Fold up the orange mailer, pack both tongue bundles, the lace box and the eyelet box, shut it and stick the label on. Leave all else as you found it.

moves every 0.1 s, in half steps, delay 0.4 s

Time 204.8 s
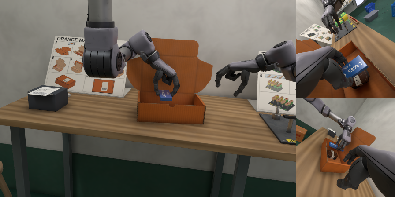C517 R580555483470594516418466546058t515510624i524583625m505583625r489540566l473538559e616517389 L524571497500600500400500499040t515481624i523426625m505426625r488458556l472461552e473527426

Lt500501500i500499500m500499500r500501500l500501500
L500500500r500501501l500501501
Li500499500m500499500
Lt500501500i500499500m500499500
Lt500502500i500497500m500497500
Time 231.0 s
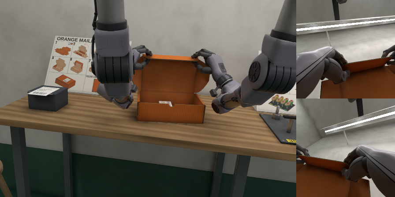C517 R552534510431503572500400505004t516542621i522562625m505561624r488541556l472540551e582527405 L504534509567503574500600495005t516459621i522439624m505440624r488459557l473461552e482526404

R506478501482494502500t500487501i501510500m500509501r500500504l500499504 L494478499482506498500t500512501i501491500m500491501r500500504
R506480501482494502500t500495501i500501500m500500501r500500504 L492478499480506498500t500505501i500498500m500499501r500500503l500500503
R512484501478496501500t500496500i500501500m500501500l500499502 L488484499476504497500t500504501i500499501m500498501r500500502
R520490500470498499500t500495500i500501500m500502500 L482492500472502499500t500505500i500497500m500497500
R524494501466500498500t500495500m500504500 L476494501466500498500t500505500i500497500
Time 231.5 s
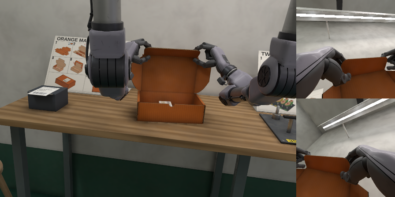C517 R553529509425516565500403524027t515528624i523570625m505570625r489540563l473538556e585527399 L503529508573515567500597477027t515472623i523430625m505431624r489460563l473462557e479527398

R526494503464500500500t500497500i500501500m500501500 L474492501462500500500t500501500i500501500m500499500
R526494505462500498500t500496500i500503500m500503500 L473494503462500500500t500503500i500499500m500498500
R523494507462498496500t500495500i500504500m500504500 L475494505464502500500t500505500i500496500m500496500
R521496512464492494500 L481498512465508504500t500505500
R516500520467486490500 L484500518467514508500m500497500
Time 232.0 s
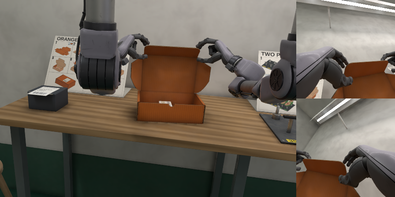C517 R557527509424531556499412548040t515520624i523574625m505574625r489540566l473537559e592527394 L499527508575531559501588452040t515481624i523425625m505426625r489460566l473462559e472527393

R511502523467484488500m500501500 L485502522467516510500
R511502523467484488500 L487502523467516510500
R512504521467484486500 L486504520466516512500
R513504524467484486500 L485504522466516512500
R513504524467484486500 L485504522464516512500
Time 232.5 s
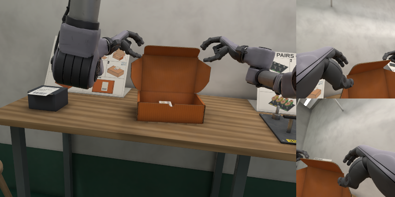C517 R562527512423552538490432573048t515515624i523578625m505578625r489540566l473537559e608525400 L494527511576551540493568427049t515485624i523422625m505422625r489460566l473462559e458525398

R510506521467486488500t500499500i500502500m500502500 L490506521467516510500t500501500i500498500m500498500
R504512521467486488500 L496512520467516510500
R496520520467484486500 L504518521467516510500
R490524519467482486500 L510524521466516512500t500501500
R488526519467484486500 L512526519469516510500
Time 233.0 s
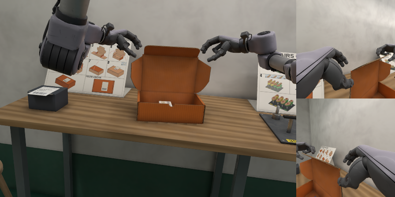C517 R565529517427568509472459587049t515515624i523578625m505579625r489540566l473537559e617520417 L490529515573568510475541412049t515485624i523421625m505421625r489460566l473462559e449520414

R486528518467484486500 L512530519467516510500
R486528518469484486500 L512530519468516512500
R488524517473486489500 L510524517473514511500
R490520513477490489500 L509520513477510509500
R495512505489494495500 L505510507487506505500
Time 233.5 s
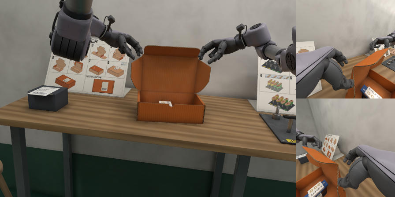C517 R564535520436573477456490589051t515514624i523580625m505581625r489540566l473537559e612515435 L491535519565573479459510409052t515486624i524420625m505419625r489460566l473462559e452513432

R500504502496498498500
L500502498
R500500500
hold
hold
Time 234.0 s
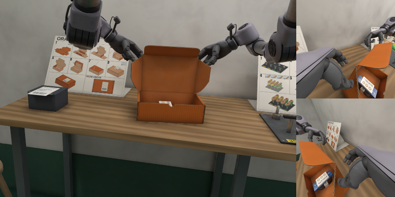C517 R562540523444571457448510585052t515514624i523580625m505581625r489540566l473537559e608510445 L493540522557571459450490414052t515486624i524420625m505419625r489460566l473462559e455507443

hold
L500500502
hold
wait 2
R485506488504498500500t500502500i500499500m500499500 L508504487504498500500t500498500i500502500m500502500
R472510479508498501500t500504500 L515510476508498501500t500497500m500501500
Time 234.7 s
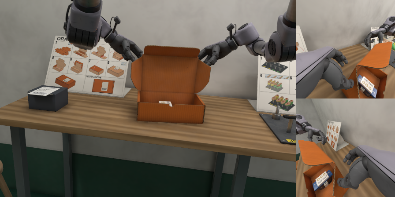C517 R562540523444571457448511585052t515514624i523580625m505581625r489540566l473537559e608510445 L493540522557571459451490414052t515486624i524420625m505419625r489460566l473462559e455507443

R467510472t501508500i500497500m500497500r500500498l500501499 L522510470t500492500i500504500m500503500r500500498l500500499
R471504474504500500500t501512499i500494500m500495499r500500497l500500497 L525504477t501488499i500506500m500505499r500500497l500500497
R474500479508500501500t502512499m500494499r500500497 L526500481508500499500t501488499m500506499r500500497
R477504473516500502500t502511498i500494499m500495499r500500497l500500498 L525504475516500498500t502489498i500505499m500506499r500500497l500500498
R484510462526500505500t502496501i500501500m500501501r500500503l500500503 L516508464526500499500t501504501i500498500m500499501r500500503l500500503
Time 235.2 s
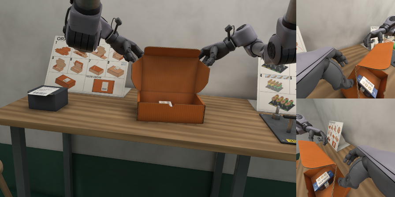C517 R558542519445573459447507585048t514516624i523579625m505579625r489540565l473537559e606513441 L496542518557573462451493413048t514484624i523422625m505421625r489460565l473462559e456511438

R491512455534500506500t502493501m500502501 L509512457534500498500t502507501
R497514453538500506500t503491502 L505514454539500496500t502509501
R501516454538500504500 L503516456536500498500t503505500
R503518458536500504500 L501518458536500498500
R501522458536500504500 L501522458536500498500
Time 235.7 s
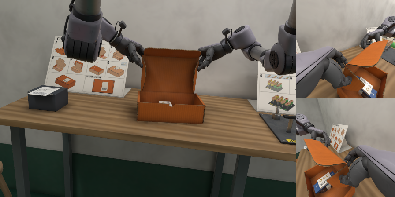C517 R553543512443578473447491584041t514519624i523575625m505575625r489540565l473537559e605520428 L500543511558578475451509413041t514481624i523425625m505425625r489460565l473462559e457518425

R501526458538498506500t500503499 L503526458538502498500t501499500m500501500
R501530460538498506500t500509499i500498500m500498500r500500499l500500499 L503528460538502498500t500493500i500503500m500503500r500500499l500500499
R502532462538498504500t500513498i500495500m500496499r500500497l500500497 L502532464536502498500t500490499i500504500m500504499r500500497l500500497
R502534466538498504500t500513498i499494499m500495499 L502534466536502498500t500491499
R502538468538498504500t501508499m500497499r500500497 L502536468538502498500i500505499m500502499r500500497
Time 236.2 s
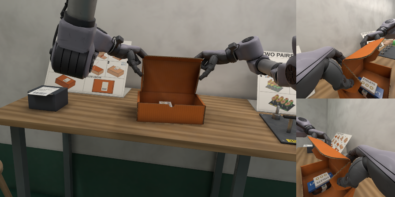C517 R553547502441580500447461576048t516513625i523577625m505576625r489540566l473537560e607524408 L501547501559581502450538422047t516486624i523423625m505424625r489460566l473462560e457524404

R501538472536498500500t501504500r500500497l500500498 L501538472536502500500r500500497l500500498
R500532480531492492500t501501500i500496500l500500498 L500530480531508510500t501497500l500500498
R501522490524486481500t501500500m500501501r500501497 L499520488524514521500t501499500i500502500m500499500r500499498l500499498
R503514494521484474500t501500500i500498500m500502501r500501499l500501499 L499514494519516528500r500499500
R503512494521484472500r500501501l500501500 L499512494519516530500t501500500i500501500m500499501r500500501l500500501
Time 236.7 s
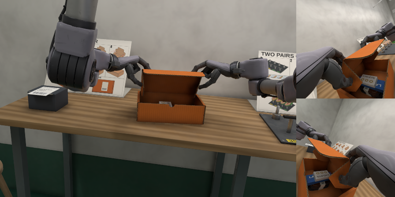C517 R554555494438574525447437557037t515521624i523576625m505571624r489540562l473537556e602526393 L501555493561575528450563440039t515481624i523425625m505428624r489460562l473462556e462526391

R503514492522486470500t500501500r500500502l500501501 L499512494519516530500m500499501r500500502
R501512494520486470500t500501500m500501500r500499503l500500502 L499514494517514530500i500501500r500501502l500500502
R499512492520486470500i500498500 L501512494517512530500t500501500i500499500m500497500r500501505l500501504
R499512492519488472500r500500502l500499502 L501512492517510530500
R501510494512494483500t500498500i500500501m500503500r500500503l500499503 L501508494512506519500
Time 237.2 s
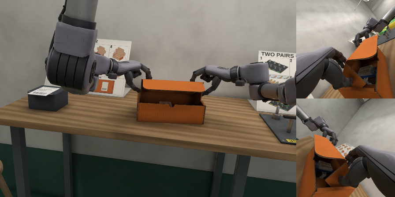C517 R555560492451581534428441536041t515518624i523576625m505573625r488541561l473538555e603526393 L500560491547581536429559461040t515481624i523425625m505427625r489459561l473462555e460526390

R500504498505498493500i500499500r500500503
hold
hold
R500506496507496489500 L502506496507504511500
R499512494517492478500 L503512492515508524500
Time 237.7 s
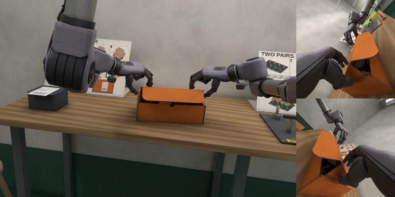C517 R555562491464584541415453523043t515518624i523577626m505575625r489540565l473537559e604526392 L499562490533584543416547473043t515482624i523424625m505424625r489460566l473463559e460526388

R499518492521492472500i500498500 L503516490521508531500
R499510492521494474500 L501510492519506528500
R504474498514496482500 L498478500512504518500
R509434509505498495500t500498500i500499499m500502500 L493444511503502506500t500503500i500498500m500498500
R512412516493496509500t500494500i500505499m500506500 L491432529489504505500t500506500i501495500m500494500
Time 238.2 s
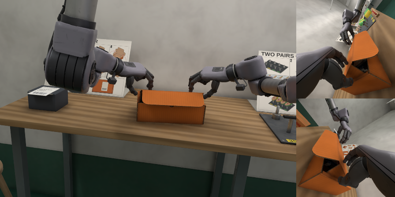C517 R555564491474584548409462515044t515517624i523577625m505576625r489540566l473537559e603526390 L500564490524583550409538481043t515482624i523424625m505424625r489460566l473463559e462526386

R513410514483490522500t500491500i501510500m500509500 L491440541479506508500t500509500i501490500m500491500
R513412512479488528500t500489500i501512500m500510500 L492450549473508509500t500511500i501490500m500490500
R509416505478486530500t500490500i501510500m500509500 L492456551469508508500t500510500i501491500m500491500
R489434495481488528500t500494500 L494462554467508510500m500494500
R462452479481490524500 L499468556467508510500
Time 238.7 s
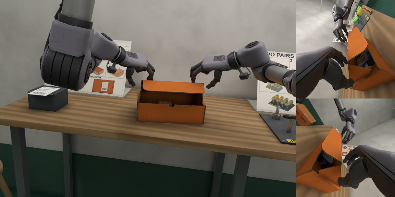C517 R557549492472583548408463511054t515512624i524581625m505582625r489540566l473537559e610524393 L498553494517586548405527484054t515487624i524418625m505419625r489460566l473463559e458525393

R434472464484490520500 L515488558471508511500
R417486452486490518500 L531512560473506509500
R410494447486492518500 L549532562475506507500
R411494447488494519500 L557544565477506507500
R423494455488494515500 L559548565479506508500
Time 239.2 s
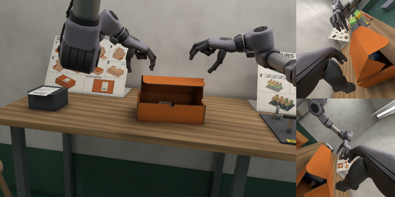C517 R550533488449581530418444509073t515503624i524590625m505590625r489540566l473537559e609525400 L498545507510597520402513485072t515497624i524410625m505410625r489460566l473463559e461520422

R441496467491494511500 L557546563479506508500
R468498482495496507500 L548538554483504508500
R489500495 L537530543487504507500
L522520523
hold
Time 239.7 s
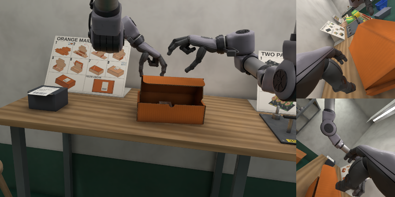C517 R529531476436575518426434511073t515503624i524591625m505590625r489540566l473537559e587527392 L512556523504600497401503489073t515497624i524410625m505410625r489460566l473463559e475507448

hold
L500502498
R500500500
hold
R500510498 L501516494
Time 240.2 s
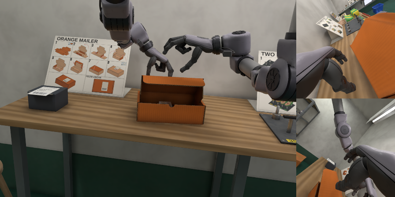C517 R527531475435574517427433511073t515503624i524591625m505590625r489540566l473537559e585527392 L517560528501600491400500491073t515497624i524410625m505410625r489460566l473463559e478496458

R501528494 L502542486
R499540492 L502562480
R499544494 L501566478
R500544500500502500500 L500554480500502500500
R500544504 L501532478
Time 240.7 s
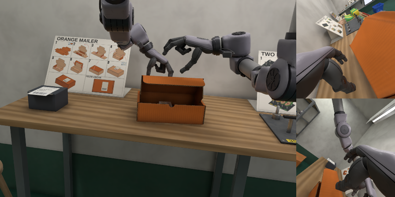C517 R527533475435574517427433511073t515503624i524591625m505590625r489540566l473537559e585527391 L517564527501600492400500491073t515497624i524410625m505410625r489460566l473463559e478497458

R499542510 L500514480
R498542514
R500540520
R499538526t498499500 L500500502
R499536524t497499500
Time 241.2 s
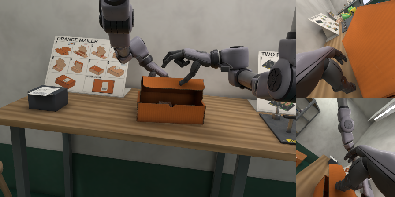C517 R527545475435574517427433512072t516503624i524591625m505590625r489540566l473537559e585527390 L517575521501600491400500492073t515497624i524410625m505410625r489460566l473463559e478500455

R500536518t496499500
R499538510t495499500
R500540500 L500500500500500500500
R500532496496502498500t494498499
R500518498485508494500
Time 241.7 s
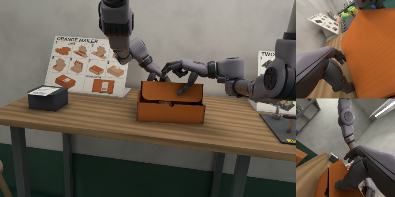C517 R527555480435574517427433512072t518504625i524591625m505590625r489540566l473537559e585527395 L517576521501600491400500491073t515497624i524409625m505410625r489460566l473463559e478501455

R502508500477512489500t495498499
R504504500473514489500
R504504498471514489500t497498500 Li500500501
R502504496471514489500t501500500
R502506496475514491500t503501500
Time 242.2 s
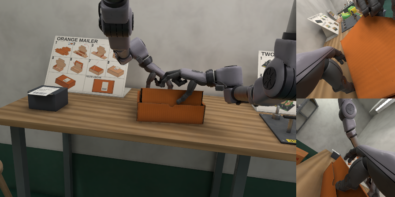C517 R527562479439578513425438523073t514503624i524591625m505590625r489540566l473537559e585527395 L517576521501600491400500491073t515497624i524410625m505410625r489460566l473463559e478501455

R503514494479510491500i500499501
R503526492487506494500
R501536490494504497500i500498501
R501544488m500498501
R499546490 Li500500499
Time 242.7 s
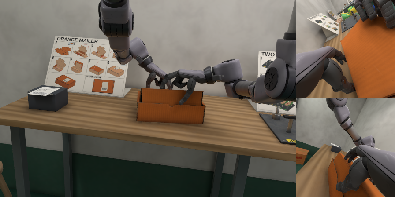C517 R528564478447585500424452545074t514503624i525592625m505592625r489540566l473537559e585527393 L517576521501600491400500491073t515497624i524409626m505410625r489460566l473463559e478501454

R499536494
Rm500496500
hold
R500502500
hold
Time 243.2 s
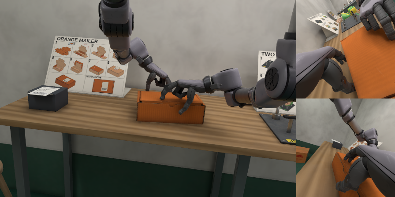C517 R528574476447585499425454547073t514503624i524590626m505592626r489540566l473537559e585527393 L517576521501600491400500491073t515497624i524410625m505410625r489460566l473463559e478501454

Rm500496500
hold
hold
L502500498
hold
Rm500495500
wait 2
R505474493 L497476510
R510448487 L492448519
R510440487m500501500 L480424516
R505446489m500503500 L468418500500498498500t500496500i500503500m500502500
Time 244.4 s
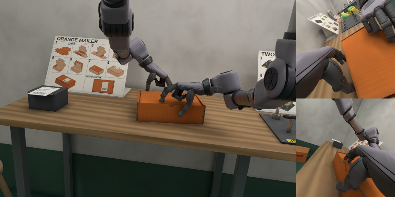C517 R528574476447585499425454547073t514503624i524590626m505591625r489540566l473537559e584527393 L517576521501600491400500491073t515497624i524410625m505410625r489460566l473463559e478501454

R501470490 L446438480503490494500t500493500i499506500m500505500
Rm500502500 L426460465505482489500t500490500i499509500m500509500
L411482453508476487500t500489500i499511500m500510500
L401490448510474485500t500488500i499511500m500511500
L400494446510474483500t500489500i499511500m500511500
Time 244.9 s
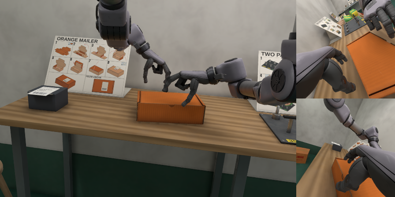C517 R530562473448585499425455547072t514503624i524590626m505590625r489540566l473537559e586527387 L511558523503600493401502488067t515494624i524412625m505412625r489460566l473463559e474506449

R500500500 L399494448510474483500t499500500i500501500m500501500
L401494450510472485500t500496500i500502500m500502500r500500498l500499499
L399496448510472485500t500501500i500502500m500502500r500499500l500499500
L398496446510472483500t500497500i500505500m500505500
L399496448510474483500t500499500i500500501m500501500r500500501l500500501
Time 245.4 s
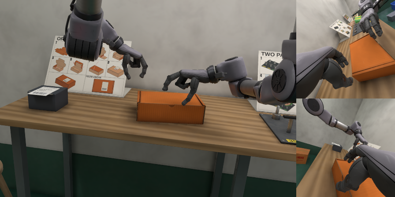C517 R530562473447585498425454547072t514503624i524590626m505590625r489540566l473537559e586527388 L486554511517599504407517468038t515479624i523427625m505426625r489460566l473463559e454517426

L397496448510474485500t500494499i500501499m500502499r500500499l500500499
L399496448510472485500t500499500i500501500m500502500r500501500l500501500
L399496448512472485500t500499500i500503500m500501500
L397496448512472485500t500497500i500504500m500502500r500500499l500500499
L397496450510472485500t500501500i500499500m500499500r500499500l500500501
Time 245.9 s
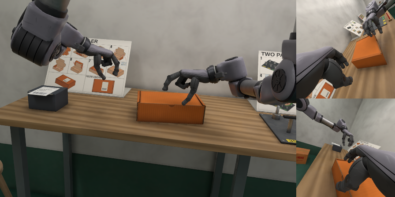C517 R530562473447585499425454547072t514503624i524590626m505590625r489540566l473537559e586527388 L461552498528594518421533449034t515477624i523429626m505428625r489460566l473462559e431514402

L399498450510472485500t500500501i500499500m500501500l500500501
L401498448512472485500r500500501l500500501
L399498448512472485500
L395498448510470485500
L397498448510470485500m500499500
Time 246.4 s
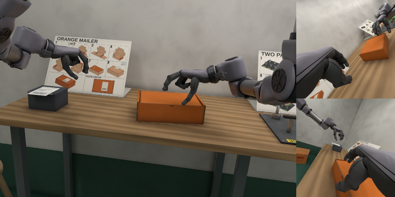C517 R530562473447585499425454547072t514503624i524590626m505590625r489540566l473537559e586527388 L435550486535587534441549436031t515476624i522431625m505430625r489459566l473463560e416501381

L399498448510472485500
L401498448510472487500
L403498450510472487500
L405498451510472487500
L422498459507478489500
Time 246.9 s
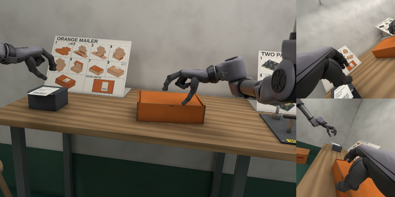C517 R530562473447585499425454547072t514503624i524590626m505590625r489540566l473537559e586527388 L410548473537578551466562430031t515476625i522430625m505430625r489460566l473462560e409489370

L439498469507484493500
L466500482504490496500
L487502494
hold
hold
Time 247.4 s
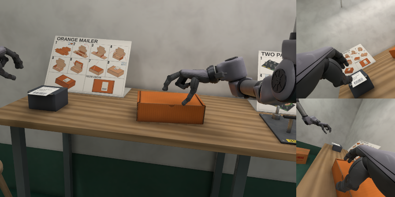C517 R530562473447585499425454547072t514503624i524590626m505590625r489540566l473537559e586527388 L388546463534569564487570430031t515476625i522430625m505430625r489460566l473462560e407485367

hold
hold
L510522519
L522546539
L532564556
L533570562
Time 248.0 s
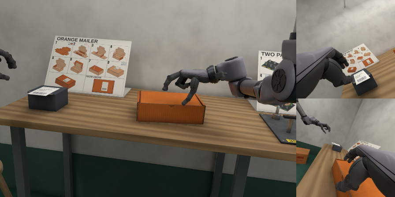C517 R530562473448585499425454547072t514503624i524590626m505590625r489540566l473537559e586527388 L387547462533569565489571430031t515476625i522430625m505430625r489460566l473462560e407485367

L531570564
L531568560
L526554553
L521538549
L511522546498502502500
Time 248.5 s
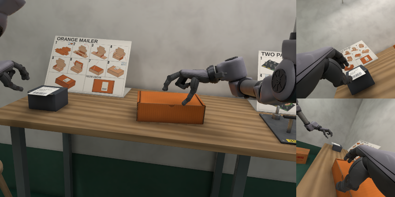C517 R530562473448585499425454547072t514503624i524590626m505590625r489540566l473537559e586527388 L394562476533568565489571431031t515476625i522430625m505430625r489460566l473462560e421506383

L505512541t500498499i500502500m500501500
L503500527t500496499i500501500
L501492508t500492498i500503499m500502499r500500498l500500498
L498492496t500499500i500501500m500502500r500501500l500500499
Lt500498500i500502500m500501500r500500499
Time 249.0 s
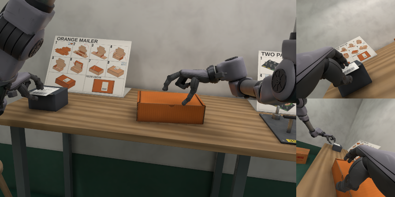C517 R530562473448585499425454547072t514503624i524590626m505590625r489540566l473537559e586527388 L399571489534569564488571430030t515475625i522431625m505430625r489460566l473462560e428511404

Lt501496499i500503500m500503500r500500498l500500499
Lt500501500i500501500m500501500r500500501l500500501
L500500500m500499500r500500501
Lt500498500i500501500m500501500r500500501l500500501
Lt500502501i500500501m500500501
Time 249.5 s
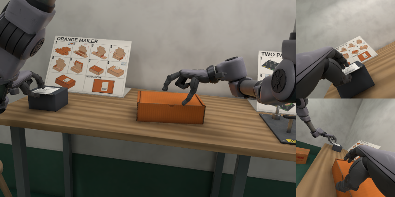C517 R530562473448585499425454547072t514503624i524590626m505590625r489540566l473537559e586527388 L399570490533569564488571430022t515470624i522434625m505433625r489460565l473462558e428511402

Lt500499501i500503501m500504501
Li500501500m500501500
Lt500493499i500504499m500503499r500500499l500500499
Lt500499500i500501500r500500501l500500501
Lt500499500i500502500m500501500r500500501
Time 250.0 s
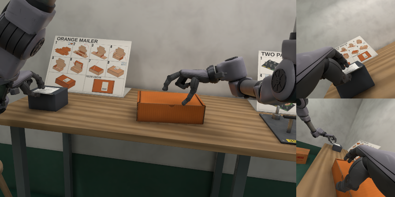C517 R530562473448585499425454547072t514503624i524590626m505590625r489540566l473537559e586527388 L399570490533569564488571430022t515471624i522435626m505434626r489460566l473462559e428511402

L500498498i500501500m500499500l500500501
Lt500495499i500503499m500502500r500500499l500500499
Lt500499500i500501500m500501500r500499500l500500499
Lt500498500i500502500m500504500r500500501
L498502498t500499500i500502500m500504500r500500501
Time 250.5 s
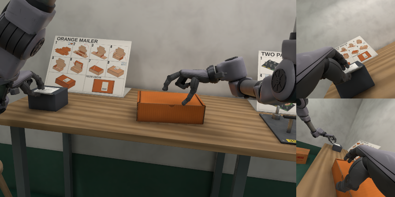C517 R530562473448585499425454547072t514503624i524590626m505590625r489540566l473537559e586527388 L399570490533569564488571430016t515468624i522438625m505436625r489460566l473463560e428511402

L499504494t500497500i500504500m500504500
L498504496t500496500i500505500m500504500
L500502498i500505500m500504500
Lt500496500i500505500m500504500
Lt500496500i500505500m500504500
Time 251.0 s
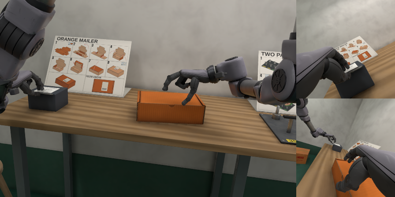C517 R530562473448585499425454547072t514503624i524590626m505590625r489540566l473537559e586527388 L399570489533569564488571430008t515465624i521442625m505441625r489460567l473463559e427511402

Lt500499500i500501500m500501500
Lt500496498i500503498m500502498r500500499
Lt501492496i500505497m500504497r500500497l500500498
Lt501490496i500506497m500505497
Lt501492497r500500497l500500497
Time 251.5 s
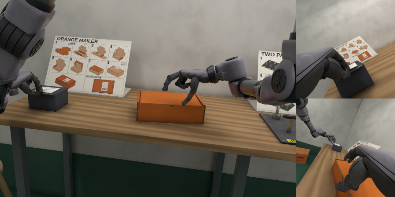C517 R530562473448585499425454547072t514503624i524590626m505590625r489540566l473537559e586527388 L399570489533569564488571430001t515461625i521446626m505444626r489460567l473463559e427511402

Lt501493498r500500497
Lr500500497l500500498
Li499506498r500500497l500500498
L500498500r500500497l500500498
L500482502
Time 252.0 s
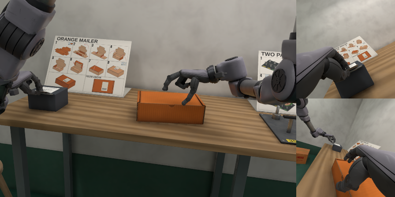C517 R530562473448585499425454547072t514503624i524590626m505590625r489540566l473537559e586527388 L399570489533569564488571430000t515459623i521446625m505445624r489460563l473462556e428511402

L501464508r500499497l500499498
L501450512
L502444518
L503442525m500503499r500499499l500499499
L505444527i500506498l500499499
